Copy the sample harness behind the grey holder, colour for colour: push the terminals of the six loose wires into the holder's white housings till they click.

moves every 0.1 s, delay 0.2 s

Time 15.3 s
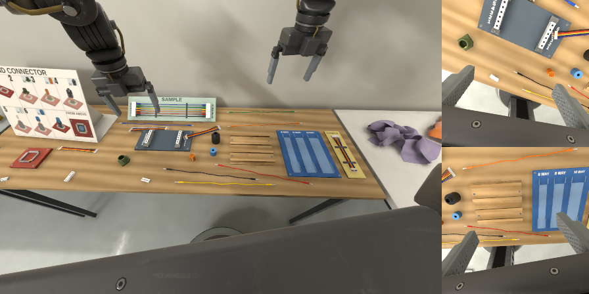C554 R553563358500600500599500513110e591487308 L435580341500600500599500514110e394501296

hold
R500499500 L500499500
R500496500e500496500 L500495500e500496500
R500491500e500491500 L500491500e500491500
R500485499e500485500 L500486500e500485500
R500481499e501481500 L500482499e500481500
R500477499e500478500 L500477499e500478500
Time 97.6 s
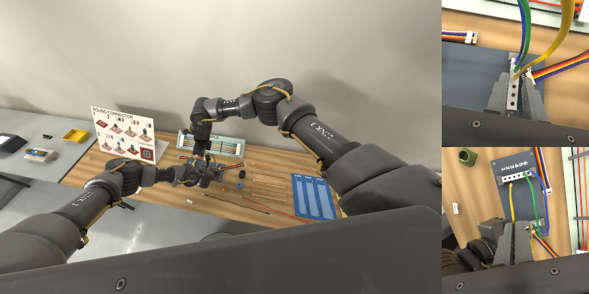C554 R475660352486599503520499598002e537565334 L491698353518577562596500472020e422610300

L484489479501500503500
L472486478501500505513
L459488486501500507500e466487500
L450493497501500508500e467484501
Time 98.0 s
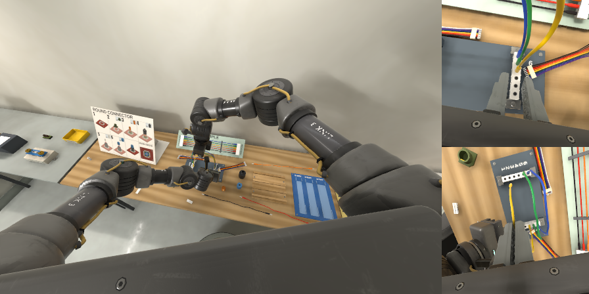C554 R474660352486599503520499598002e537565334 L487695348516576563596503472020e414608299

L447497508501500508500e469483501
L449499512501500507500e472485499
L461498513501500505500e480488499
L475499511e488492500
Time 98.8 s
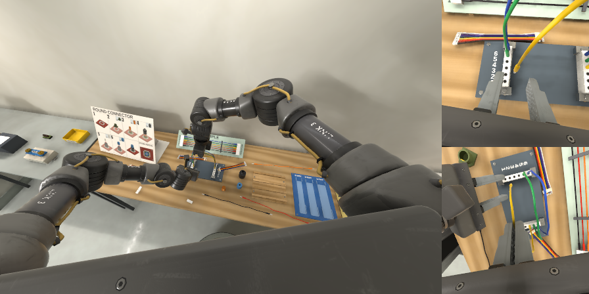C554 R475660352487599503520499598002e537565334 L459691351506576564595516472033e399600299

L500500500
L501499502500500500489
L502498505501500500500
L503498507
L503498508501499500500
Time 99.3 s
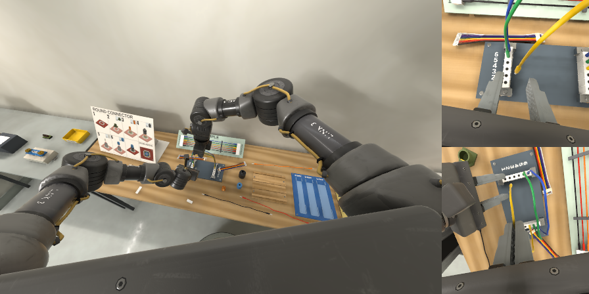C554 R475660352487599503520499598002e537565334 L460691352506576564595516472033e399600299

L502498507
hold
hold
hold
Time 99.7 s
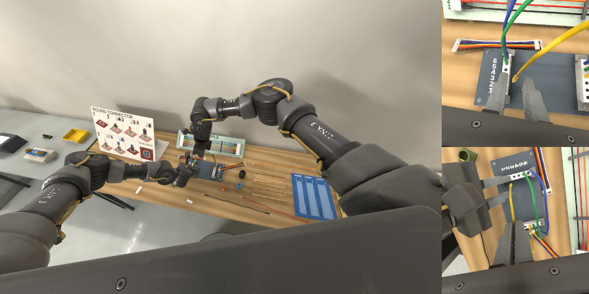C554 R475660352486599503520499598002e537565334 L460690354505576565595516473022e400600300

L500499500500500500478
hold
hold
hold
hold
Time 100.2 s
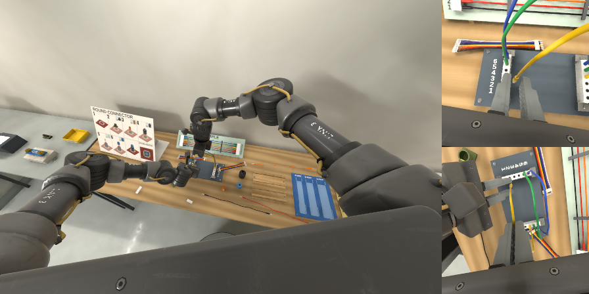C554 R475660352486599503520499598002e537565334 L460690354505576565595516473005e400600300

hold
R500502502 L499501501500500498500
R499506505 L498501504500500496500
R497511510 L495503508499501494500
R495517515 L492504512498501492500
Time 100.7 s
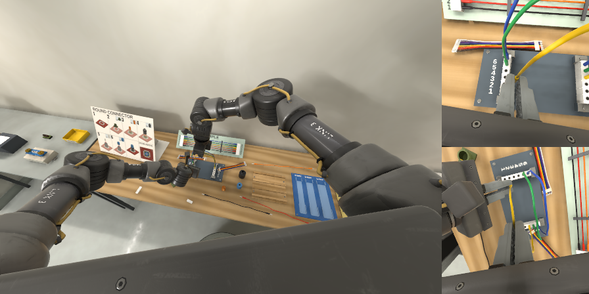C554 R474661353486599503520499598002e536565334 L460691355507576565595514473005e399600300

R494518517 L491504513497500491500
R495516514 L492503511497500492500
R497510509 L495502507498500494500
R499504504
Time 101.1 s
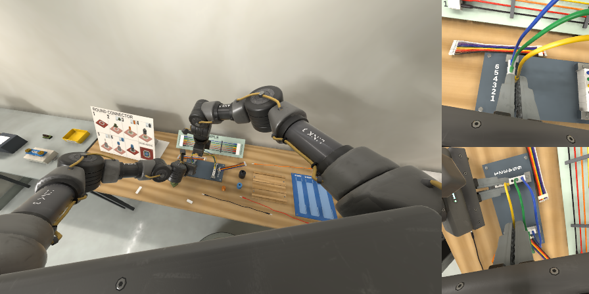C554 R473667358487599503520500598002e531570330 L457692359516577562596503472005e396599298

hold
hold
hold
L500502501e503499502
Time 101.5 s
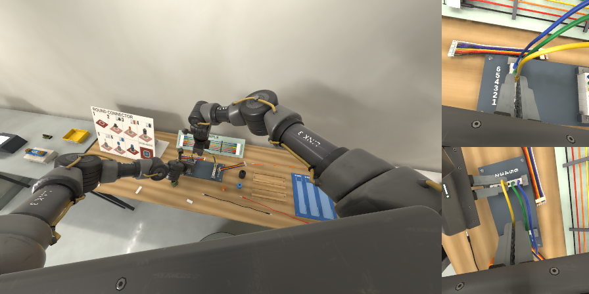C554 R472668360486599503520499598002e529571330 L456692360518577562596500472005e395599298

L501505502e505500502
L501505503
L501505502
L500503501
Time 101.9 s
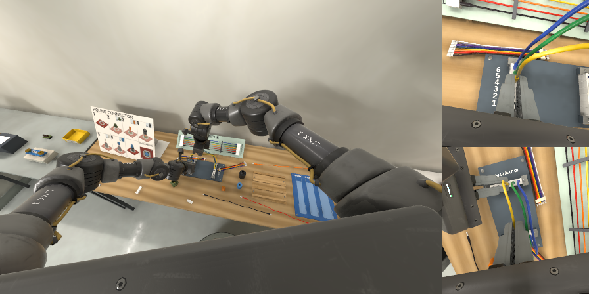C554 R472668360486599503520499598002e529571330 L457694361518577562596500472005e397600298

L500503499
L500502499
hold
hold
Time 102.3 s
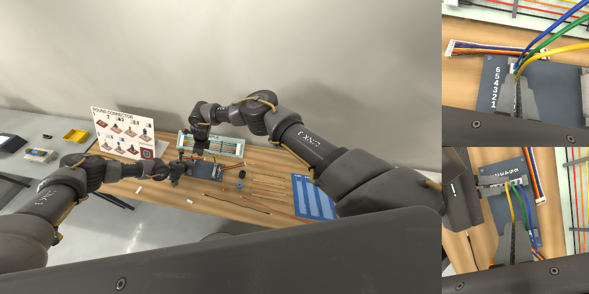C554 R472668360486599503520499598002e529571330 L457695361518576562596501472005e398600298

L500505499
L500510499
L500513498
L500513498
L500513498
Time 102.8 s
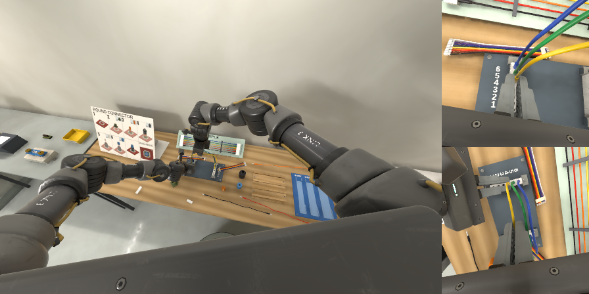C554 R472668360486599504520499598002e529571330 L457697361518576563596501472005e398602298

hold
L500505498
L500502499
L500501499
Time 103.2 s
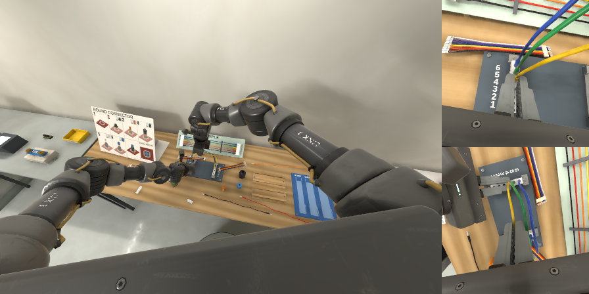C554 R472668360486599504520499598002e529571330 L457698361518575563596500473005e399603298

hold
hold
R500500500500499500518 L501501499500500500515
R500500500
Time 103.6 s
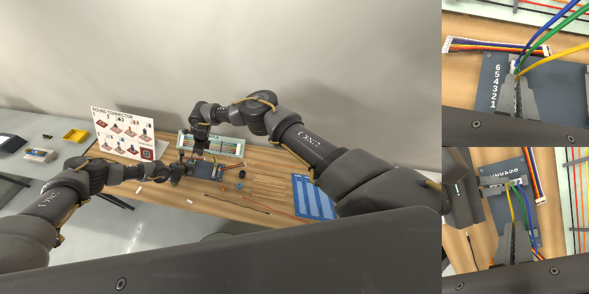C554 R472668360486599503520499598002e529571330 L457698361518576562596500472005e398602297

hold
hold
R501499500 L500499500
R501494500 L499497497
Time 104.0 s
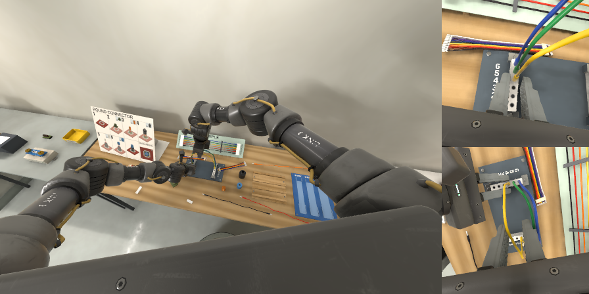C554 R472668360486599503519499598020e529571330 L457698360518576562596500472020e399603297

R503489499 L498495492e494494501
R510483498500500501500 L495489484
R520480496500500501517 L492484477500500500513
R536483494e545481516 L490478471
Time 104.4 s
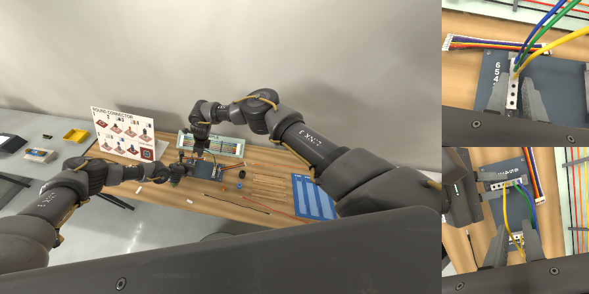C554 R473666359487599503519499598020e532569332 L456697359518576562596500472020e396601297

R548488490500499501500 L489474469
R558495489 L488473471
R560499489499498501500 L490476476
R562504492499498501500 L493482483e484488495
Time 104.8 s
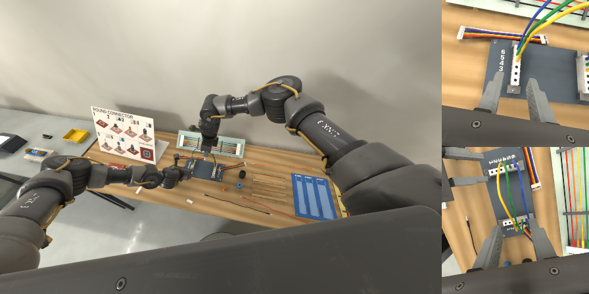C554 R488660357485599504518499598037e553563337 L452688347518576562596500472033e385596293

R562508496 L495489489
R562513500500499501500 L497495495
R561516503500498501500e552503492
R561518505500498501500
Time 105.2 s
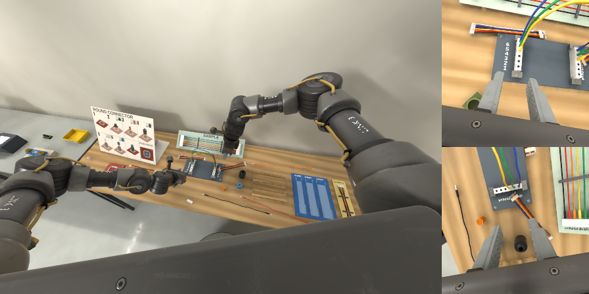C554 R511662354484599503516500599037e577564337 L449682341518576562596500472033e379592291

R561518507
R561518507500499501500
R561518507500499501500
R561519506500498501500e538505483
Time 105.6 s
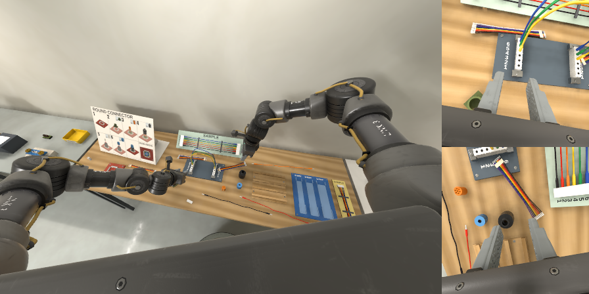C554 R535668356482598503514500599037e596565332 L449681341518576562596500472033e379592291

R561519506e534504483
R560519507500499501500e530504483
R559519507500499501500e527506483
R559520507501499501500e523508484
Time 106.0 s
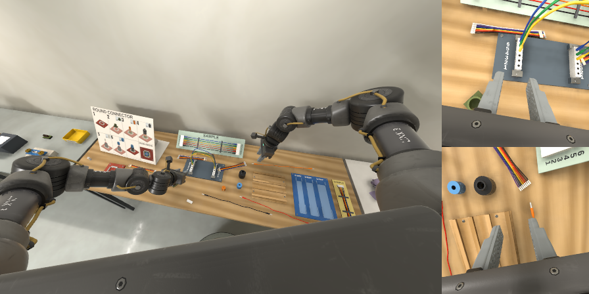C554 R558675358481598502512500599037e609567325 L449681341518576562596500472033e379592291

R557522506501499501500e518511486
R551524505500499501500e511512488
R542524505
R529519503500499500500
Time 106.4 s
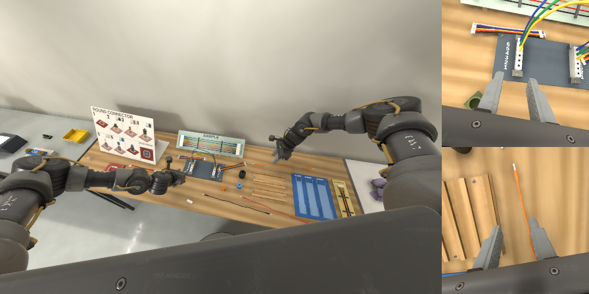C554 R581684361479598502511500599037e616572320 L449682341518576562596500472033e379592291

R518513502
R507506501
R502503500
hold
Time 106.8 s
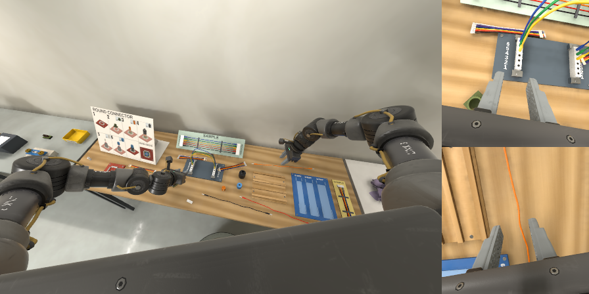C554 R591690362479598502510500600037e616575319 L449682341518576562596500472033e379592291

hold
R499507501500501500478
R499516501500502500500
R498527501500503500500
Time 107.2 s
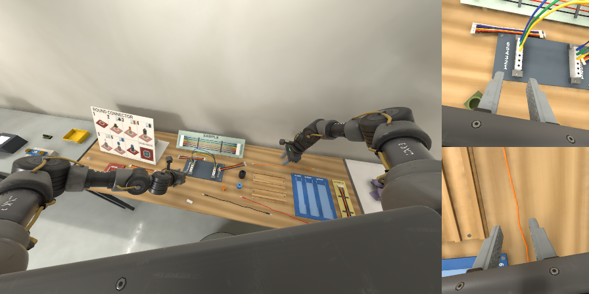C554 R592692362479598502510500599037e616577319 L449682341518576562596500472033e379592291

R498533501500503500500
R498532500500503500500
R499525500
R500516500
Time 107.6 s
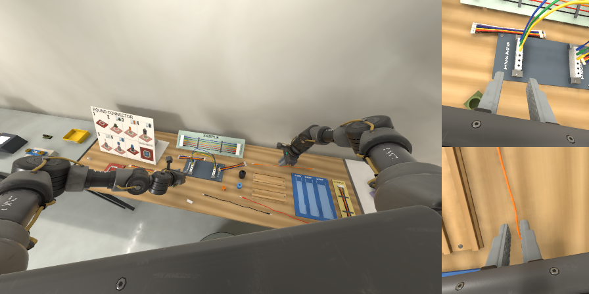C554 R591703362479598503514500599015e609587319 L449682341518576562596500472033e379592291

R500509500
hold
hold
hold
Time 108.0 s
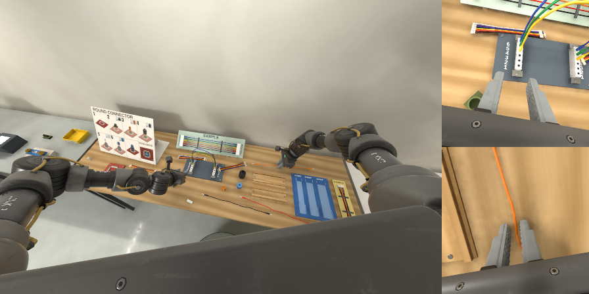C554 R591708363479598503515500599015e606591318 L449682341518576562596500472033e380592292

R500502500500500500485
hold
hold
hold
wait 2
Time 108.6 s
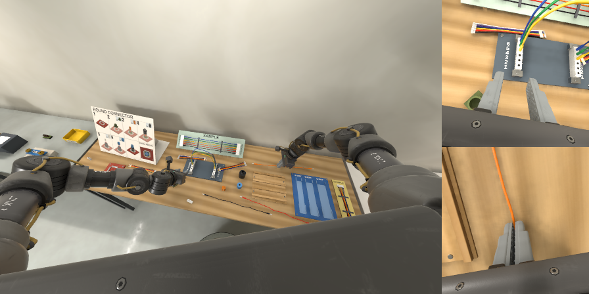C554 R592708363479598503515500599002e606591319 L449682341518576562596500472033e380593292

hold
hold
R499498500 L500500500499500500507
R498493501
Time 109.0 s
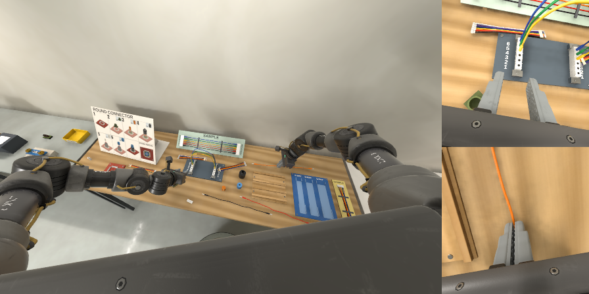C554 R592708363479598503515500599002e607591319 L449682341518576562596500472033e380593292

R496484501
R494476501
R492466501
R490458501500500500500
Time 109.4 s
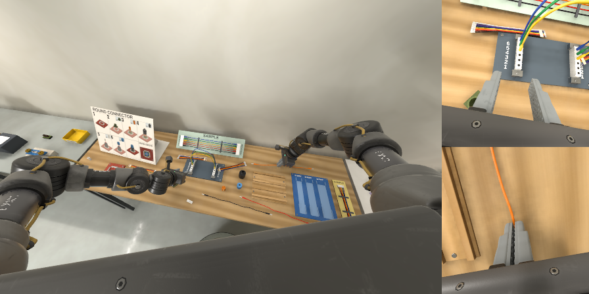C554 R590704362479598503515500599002e608589318 L449682341518577562596500472040e379592291

R488449501 L500500500
R487442502
R486438502e516457500
R485436502e513456499
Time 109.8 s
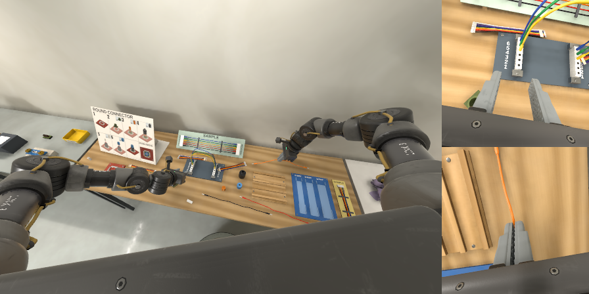C554 R586684363479598504515499599002e618573319 L449682341518577562596500472040e379592291

R482439500
R479443498
R475450494499501500500
R470458490
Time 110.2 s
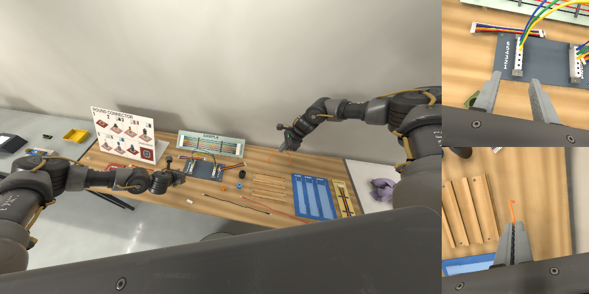C554 R579660364479598504515499599002e622557318 L449682341518577562596500472040e379592292

R463467484
R458475479500500500500e491486507 Le500500500
R452484474e486490511
R447490471500501500500e479494515
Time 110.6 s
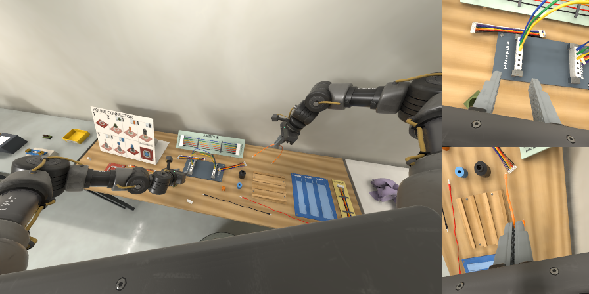C554 R566646358479598504516499599002e621550319 L449682341518577562596500472040e379592291

R444494468
R443496467
R443497468499501501500
R443497471e456501521
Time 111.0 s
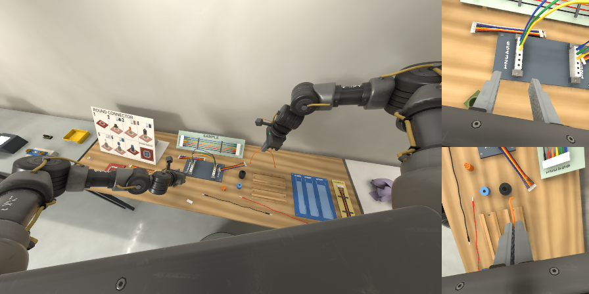C554 R545643346480598504517499599002e611550326 L449682341518577562596500472040e380593291

R443497477500501500500e449500522
R443497484e444498520
R441498493500501500500 L504501499
R441499501 L509503499
